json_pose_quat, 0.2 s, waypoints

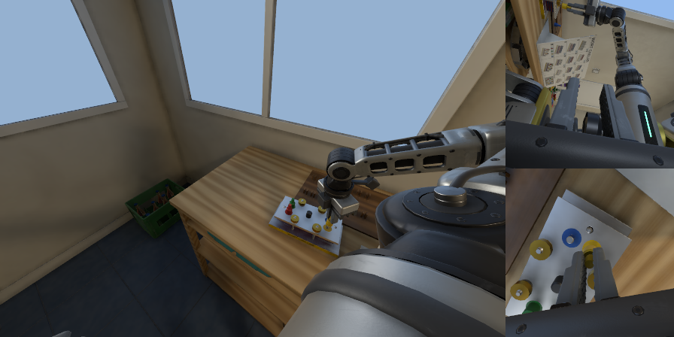R 189 -461 899, -9 -17 -98, -88 47 0, 10. L 302 102 1001, -32 -95 0, -1 0 100, 25. Base. Camera 105 -58 1326, 60 -54 -59, -67 -75 0
{"right": {"position": [0.189, -0.461, 0.899], "rotation": [0.083, 0.510, -0.855, 0.049], "gripper": 0.010}, "left": {"position": [0.302, 0.102, 1.001], "rotation": [0.699, 0.697, -0.116, -0.111], "gripper": 0.025}, "base": [0.000, 0.000, 0.000]}

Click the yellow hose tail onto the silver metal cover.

{"right": {"position": [0.189, -0.461, 0.889], "rotation": [0.082, 0.510, -0.855, 0.049], "gripper": 0.000}}
